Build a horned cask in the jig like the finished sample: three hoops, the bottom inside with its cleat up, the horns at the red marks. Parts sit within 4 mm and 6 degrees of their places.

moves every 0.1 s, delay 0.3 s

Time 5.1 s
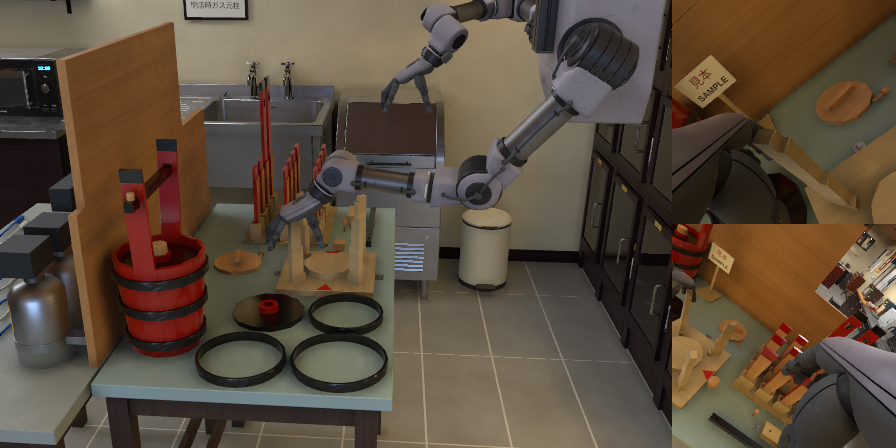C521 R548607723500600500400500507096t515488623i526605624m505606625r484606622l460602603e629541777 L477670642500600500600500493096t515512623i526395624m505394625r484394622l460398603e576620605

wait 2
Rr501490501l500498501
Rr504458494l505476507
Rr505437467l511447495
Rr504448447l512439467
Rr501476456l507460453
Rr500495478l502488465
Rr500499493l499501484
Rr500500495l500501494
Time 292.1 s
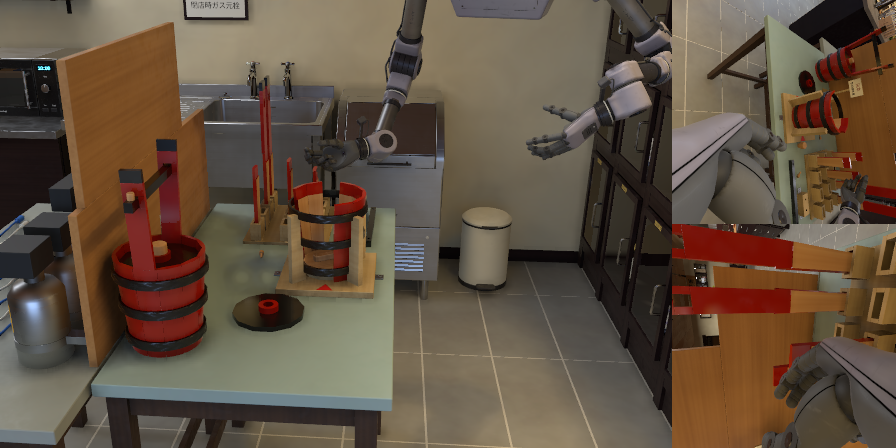C521 R484637739439462430428562530033t515523624i523571625m505571625r489540566l473537559e554591819 L629610691422508562542433561096t515512623i526395624m505394625r484394622l460398603e724576743

R495492509473511494500
R496494509474510494500
R496495509474510494500
R496496509473511495500
R497497508473511495500
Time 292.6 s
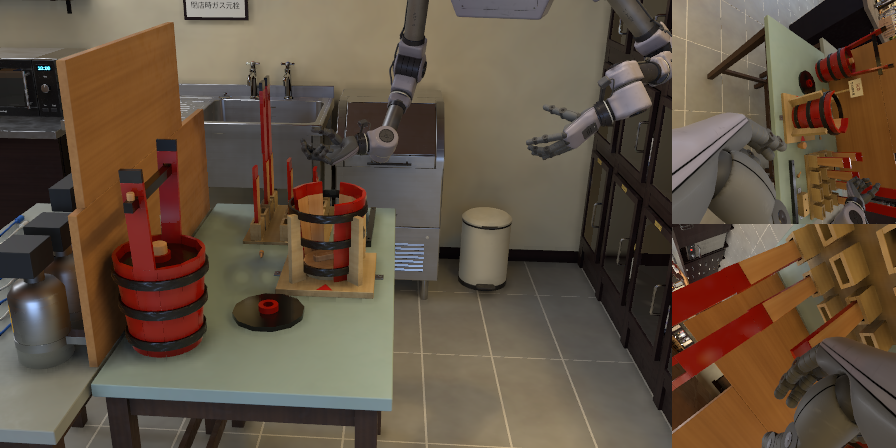C521 R481631745422446469442581506033t515523624i523571625m505571625r489540566l473537559e557593816 L629610691422508562542433562096t515512623i526395624m505394625r484394622l460398603e724576743

R498498507474510496500
R498499507474510496500
R499500506473511496500
R499501505473511496500
R499502504473511497500
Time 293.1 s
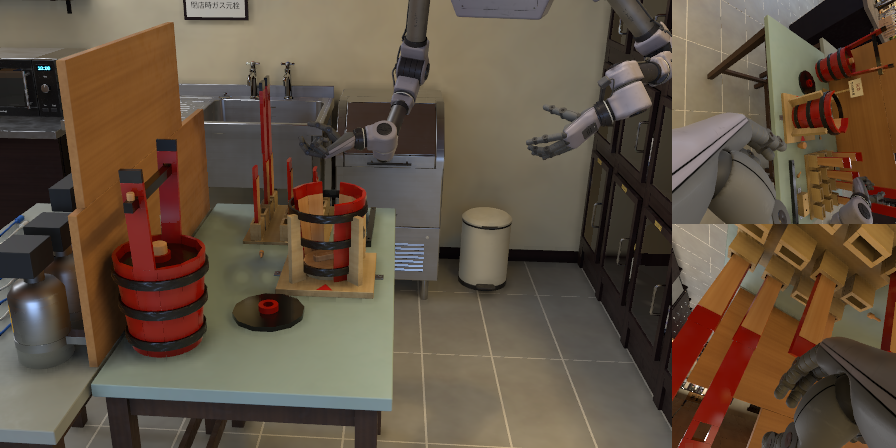C521 R479630752414450513448582475033t515523624i523571625m505571625r489540566l473537559e559595812 L629610691422508562542433561096t515512623i526395624m505394625r484394622l460398603e724576743

R500503504473511497500
R501504502473511497500
R501504501474511497500
R501504499473512497500
R501504498473512498500
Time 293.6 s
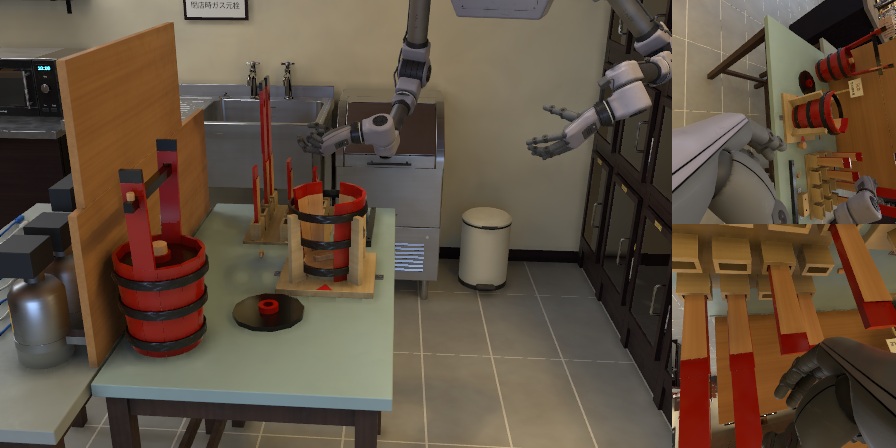C521 R478632756418473551446565447033t515523624i523571625m505571625r489540566l473537559e560596809 L629610691422508562542433561096t515512623i526395624m505394625r484394622l460398603e724576743

R502505497473512498500
R502505496474512498500
R502505493474512498500
R502505492474512497500
R503505491474513497500
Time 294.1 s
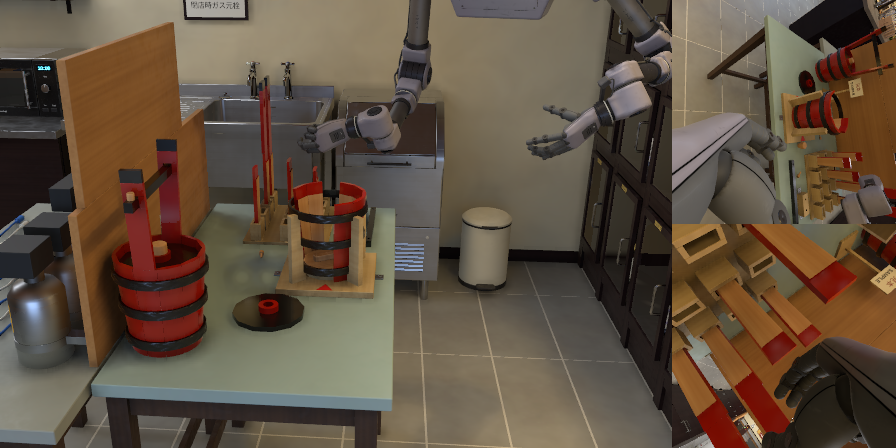C521 R480636756432511573435537434033t515523624i523571625m505571625r489540566l473537559e560597806 L629610691422508562542433561096t515512623i526395624m505394625r484394622l460398603e724576743

R503504490475513498500
R503503488475513498500
R502503486474513497500
R502502484475513497500
R503502484475514497500
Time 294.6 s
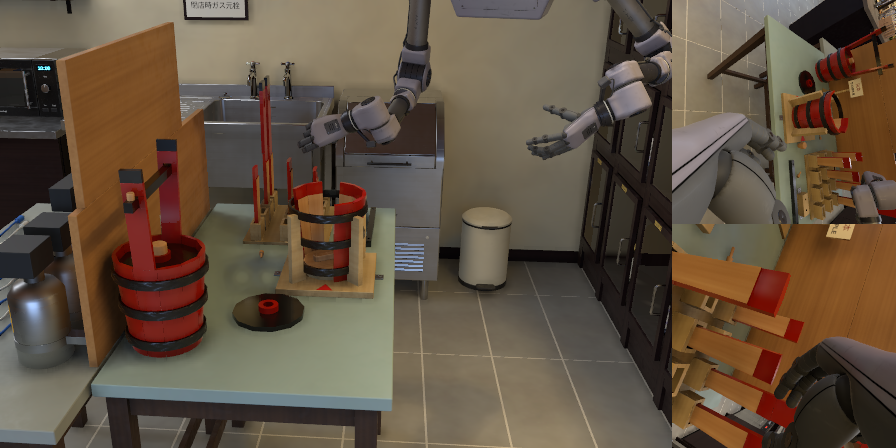C521 R482640751452550572420508441033t515523624i523571625m505571625r489540566l473537559e559598802 L629610691422508562542433561096t515512623i526395624m505394625r484394622l460398603e724576743

R503501482475514496500
R503499481475514496500
R502498479475514496500
R503497478475515495500
R502496477475514494500
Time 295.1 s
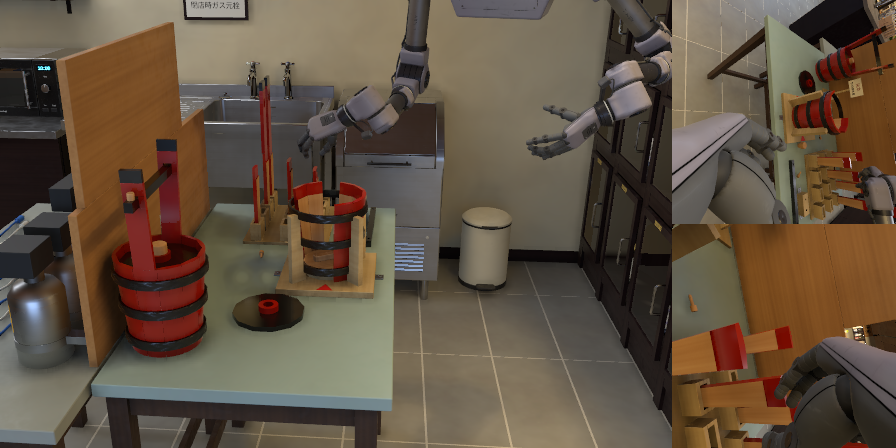C521 R484642741473583548407491464033t515523624i523571625m505571625r489540566l473537559e557599799 L629610691422508562542433561096t515512623i526395624m505394625r484394622l460398603e724576743

R502496476476514494500
R502497479480512495500
R502499483484509496500
R501500491491505497500
hold
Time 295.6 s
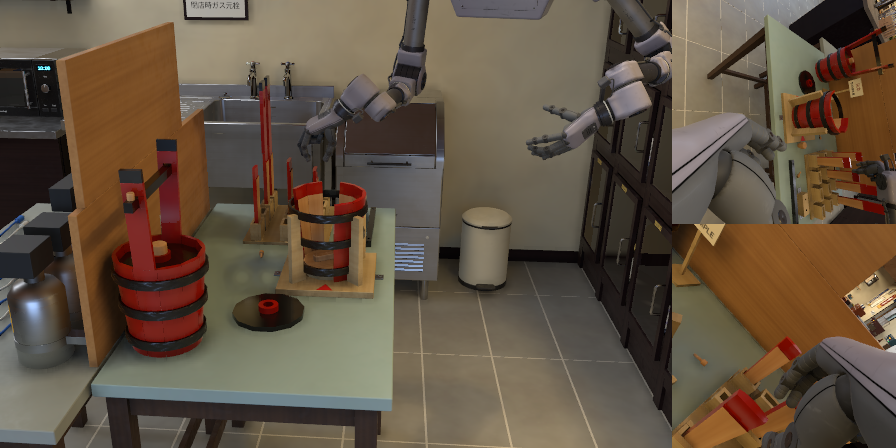C521 R487641727491599510400492495033t515523624i523571625m505571625r489540566l473537559e555599796 L629610691422508562542433561096t515512623i526395624m505394625r484394622l460398603e724576743

R500500500
hold
R499502500500500500500t500502500i500499500m500499500
R496509500500501498500t500505500i500496500m500496500
R492515500500503495500t500505500
R493518500t500505500i500496500m500496500
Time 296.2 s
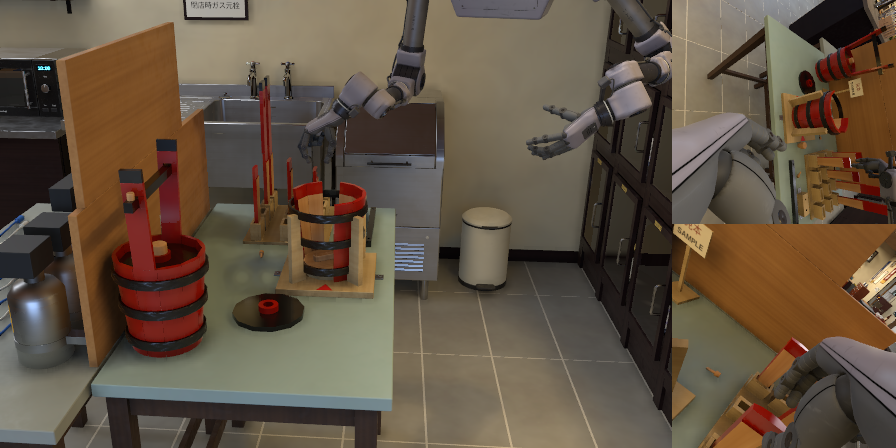C521 R487641723495600499400495502033t515523624i523571625m505571625r489540566l473537559e554599795 L629610691422508562542433561096t515512623i526395624m505394625r484394622l460398603e724576743

R497517499t500504500i500496500m500496500
R501511500t500504500i500496500m500496500
R500504500t500504500i500496500m500496500
Rt500504500i500496500m500496500
Rt500504500i500496500m500496500
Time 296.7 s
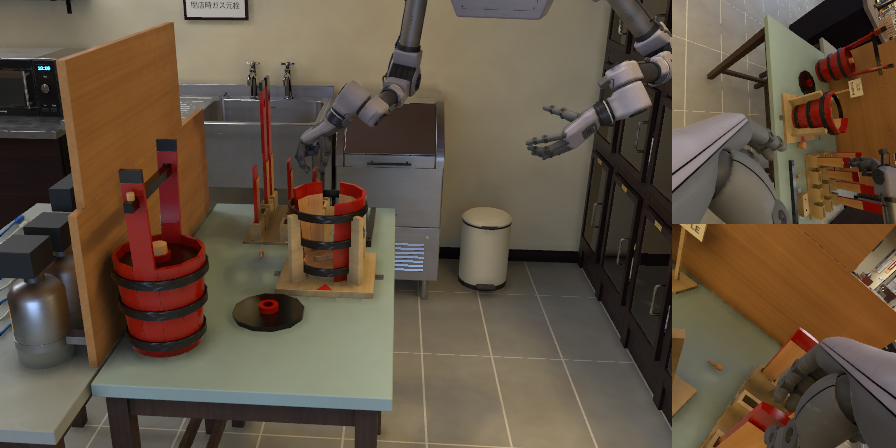C521 R485649723500600500400500505022t515529624i522566625m505566625r489540566l473537559e550599793 L629610691422508562542433561096t515512623i526395624m505394625r484394622l460398603e724576743

Rt500504500i500496500m500496500
Rt500504500i500495500m500496500
Rt500505500i500495500m500496500
Rt500500499i500495500m500495500
Rt501509497i500497498m500497498
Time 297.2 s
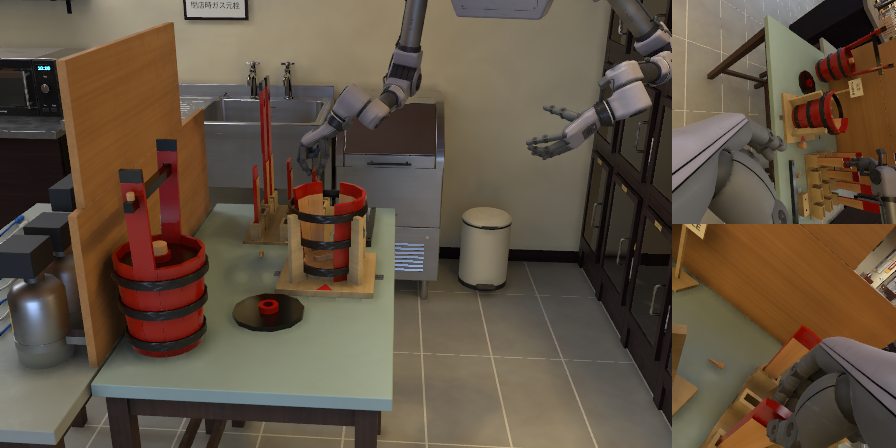C521 R485650723500600500400500505010t515535624i522560625m505559625r489540566l473537559e551599793 L629610691422508562542433561096t515512623i526395624m505394625r484394622l460398603e724576743

Rt503524490i499490496m500491495r500500497l500501498
Rt505538481i499485492m500486491l500500497
Rt506538479i498481491m500484490r500500497
Ri498480491m500483491r500500497l500500498
Rt506536480m500483490l500500498
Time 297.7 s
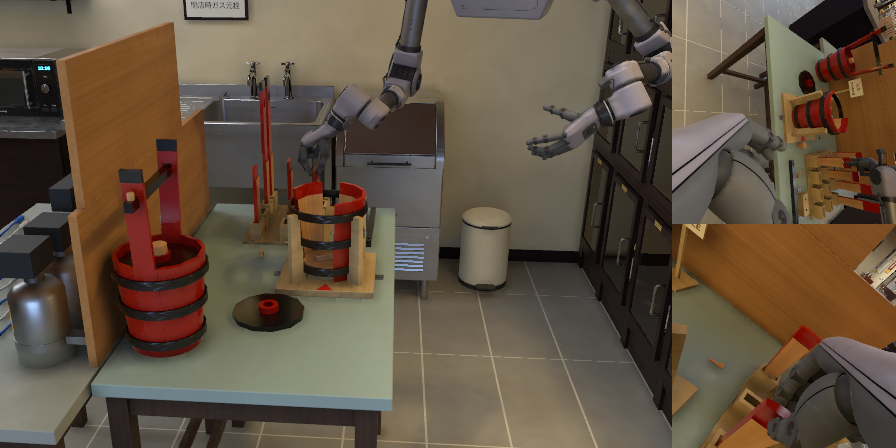C521 R485650723500600500400500505005t515537624i521557625m505557625r489540565l473538559e551599793 L629610691422508562542433561096t515512623i526395624m505394625r484394622l460398603e724576743

Rr500500497l500500498
Rr500500497l500500498
hold
Rr500501497l500501498
hold
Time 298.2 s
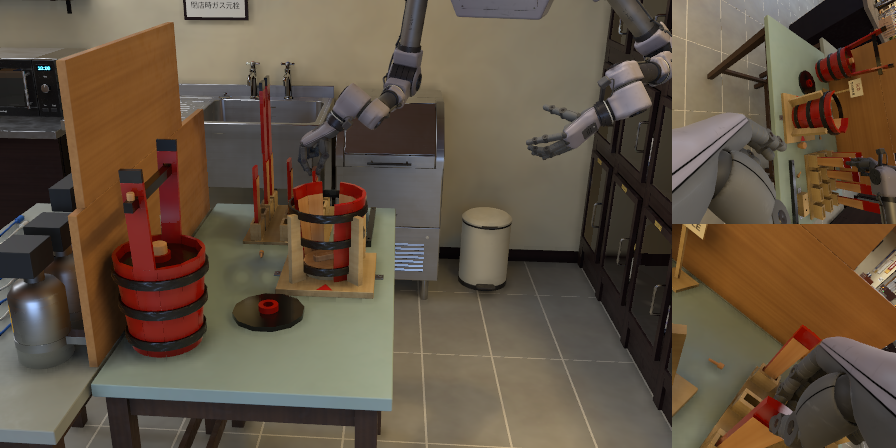C521 R485650723500600500400500505003t514539624i521557625m505557624r489540561l473538555e551599793 L629610691422508562542433561096t515512623i526395624m505394625r484394622l460398603e724576743

R500496500
R500488500r500501499l500501499
R500480500
R500472500
R500467500r500501499l500501499
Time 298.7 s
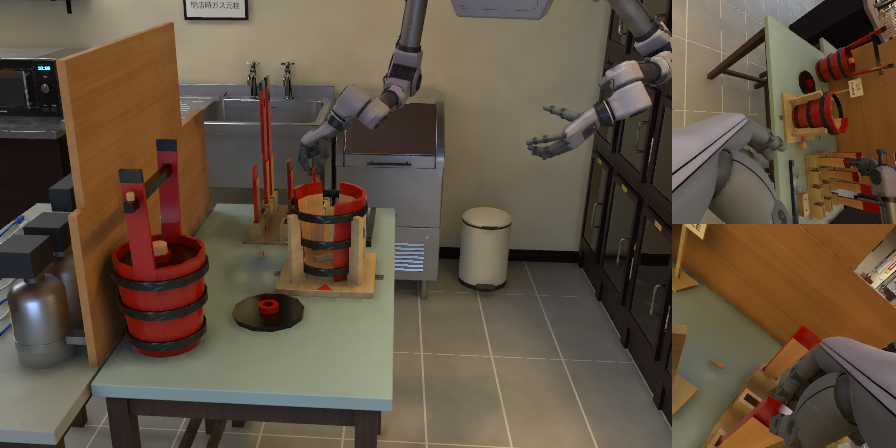C521 R485649723500600499400500505003t514539624i521557625m505557624r488541557l473539552e551599793 L629610691422508562542433561096t515512623i526395624m505394625r484394622l460398603e724576743

R499466500501500499500
R499463497
R497455492500500498500
R494452484500501497500
R491452476500501497500
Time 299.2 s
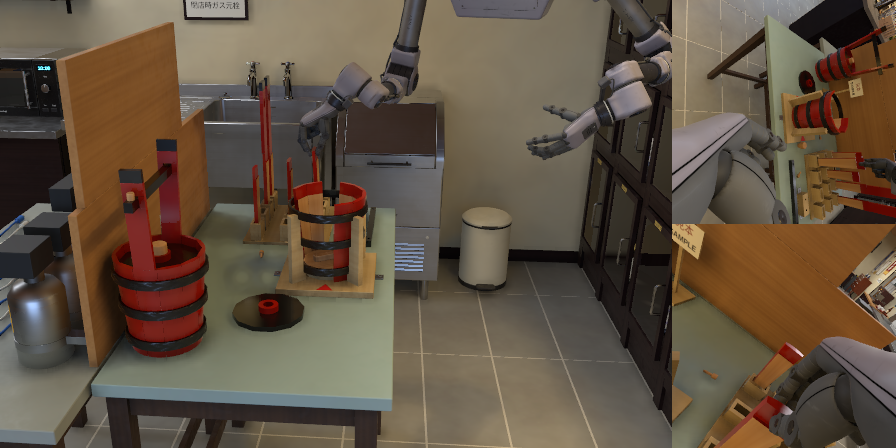C521 R485634723500600500400500505003t515539624i521557625m505557624r488543556l472540551e548599794 L629610691422508562542433561096t515512623i526395624m505394625r484394622l460398603e724576743

R490455468500500497500
R488459464500500497500
R486463460
R486468458500500498500
R485471455500500497500
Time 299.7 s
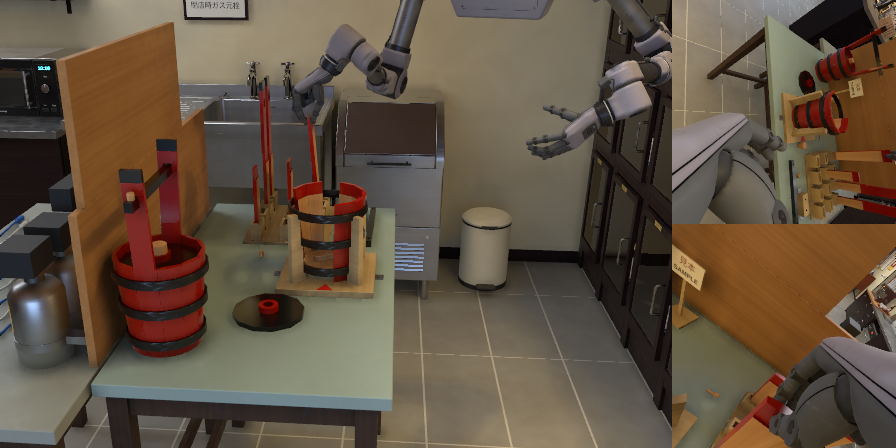C521 R482609713504600499400504506003t515539624i521557625m505557624r488543555l472540551e538597777 L629610691422508562541433562096t515512623i526395624m505394625r484394622l460398603e724576743

R484475454500501497500
R484480451499501498500
R484486450499500498500
R485495455
R488506465499500499500
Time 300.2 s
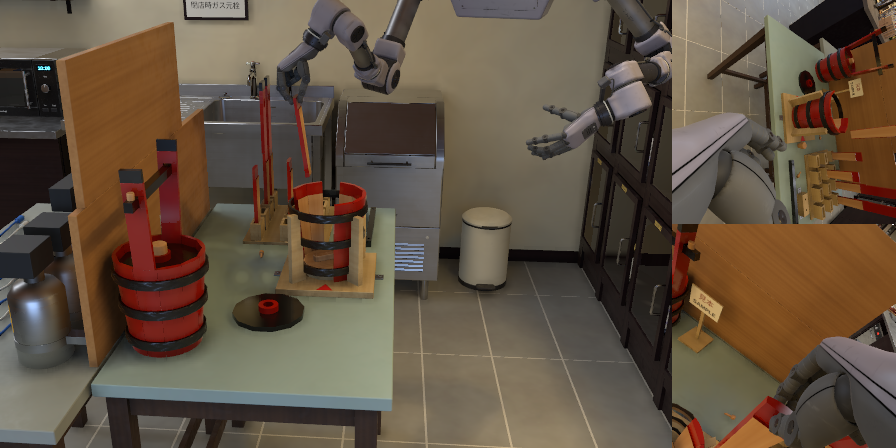C521 R474592689510600499401510507003t515539624i521557625m505557624r488543555l472540551e530587745 L629610691422508562541433561096t515512623i526395624m505394625r484394622l460398603e724576743

R493512480
R497507493
R500503499
hold
Ri498479490
